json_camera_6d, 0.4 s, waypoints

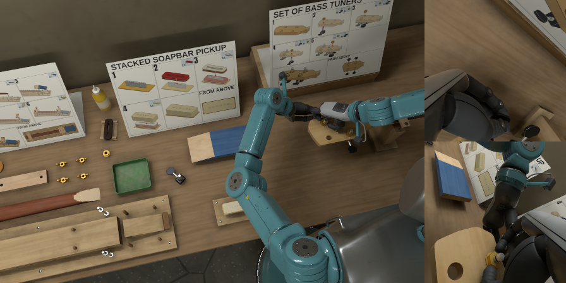R 368 -60 1223, 0 35 94, -80 -56 21, 14, tips 18 26 107, 17 68 108, 6 44 74. L 355 -96 1261, 99 5 10, 11 -38 -92, 0, tips 16 -39 124, 25 -54 125, 7 -54 126. Base. Camera 1273, 0 -36 -93
{"right": {"position": [0.368, -0.060, 1.223], "rotation": [-0.594, 0.752, -0.284, -0.804, -0.556, 0.210], "gripper": 0.014, "thumb": [0.018, 0.026, 0.107], "index": [0.017, 0.068, 0.108], "middle": [0.006, 0.044, 0.074]}, "left": {"position": [0.355, -0.096, 1.261], "rotation": [0.007, -0.923, 0.386, 0.108, -0.383, -0.917], "gripper": 0.000, "thumb": [0.016, -0.039, 0.124], "index": [0.025, -0.054, 0.125], "middle": [0.007, -0.054, 0.126]}, "base": [0.000, 0.000, 0.000]}

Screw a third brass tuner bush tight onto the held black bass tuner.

{"right": {"position": [0.365, -0.062, 1.223], "rotation": [-0.139, 0.923, -0.360, -0.990, -0.135, 0.034], "gripper": 0.015, "thumb": [0.017, 0.026, 0.106], "index": [0.019, 0.068, 0.108], "middle": [0.006, 0.044, 0.074]}, "left": {"position": [0.355, -0.096, 1.260], "rotation": [0.006, -0.922, 0.387, 0.108, -0.385, -0.917], "gripper": 0.000, "thumb": [0.020, -0.054, 0.119], "index": [0.022, -0.047, 0.122], "middle": [0.006, -0.045, 0.121]}, "base": [0.000, 0.001, 0.000]}
